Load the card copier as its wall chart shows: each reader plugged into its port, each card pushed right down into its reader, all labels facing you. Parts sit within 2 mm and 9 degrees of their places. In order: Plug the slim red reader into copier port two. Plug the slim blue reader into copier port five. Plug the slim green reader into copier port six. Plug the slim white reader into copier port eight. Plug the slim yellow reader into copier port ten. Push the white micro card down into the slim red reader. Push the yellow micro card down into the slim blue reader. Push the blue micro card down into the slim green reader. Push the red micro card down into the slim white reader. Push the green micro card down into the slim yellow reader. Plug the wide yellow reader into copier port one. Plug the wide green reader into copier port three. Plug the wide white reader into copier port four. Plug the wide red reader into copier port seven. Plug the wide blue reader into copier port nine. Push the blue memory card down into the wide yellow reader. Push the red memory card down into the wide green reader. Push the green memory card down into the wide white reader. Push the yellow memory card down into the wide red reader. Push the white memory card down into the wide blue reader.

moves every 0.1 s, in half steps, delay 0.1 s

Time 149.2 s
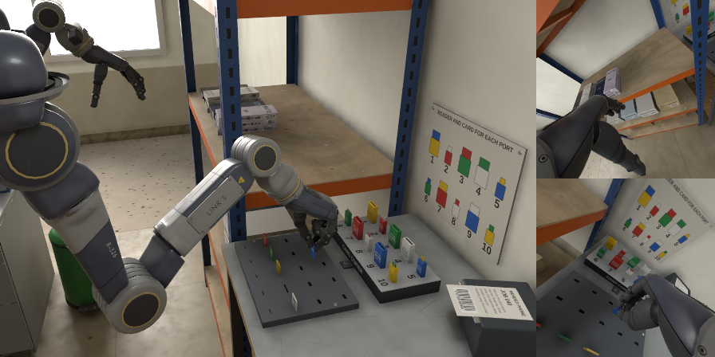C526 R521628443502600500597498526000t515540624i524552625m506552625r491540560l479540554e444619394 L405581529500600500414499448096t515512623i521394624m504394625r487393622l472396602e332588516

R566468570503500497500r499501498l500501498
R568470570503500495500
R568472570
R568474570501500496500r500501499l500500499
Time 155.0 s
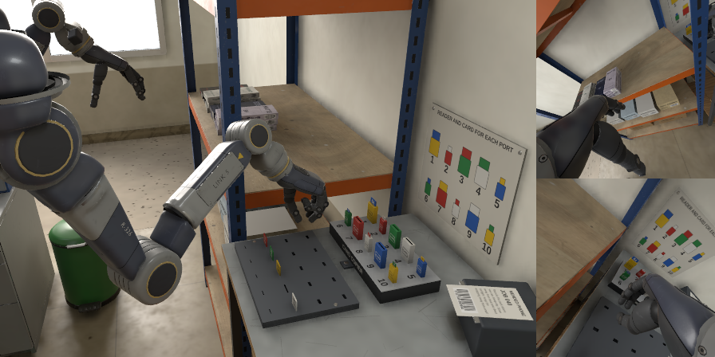C526 R511630464503600501596497526012t515533624i524560625m506560625r490540566l479539560e444617400 L405581529500600499414499448096t515512623i521394624m504394625r487393622l472396602e332588516

R412524489
R431526495499502504500
R455528500
R477526501
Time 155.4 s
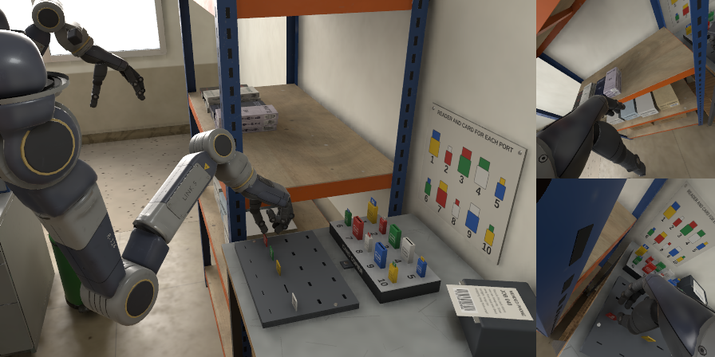C526 R497635463501600501597499525012t515533624i524560625m506560625r490540566l479539560e438620395 L405581529500600499414499448096t515512623i521394624m504394625r487393622l472396602e332588516

R492522500
R498514498
R500508498
R500502498500500500500
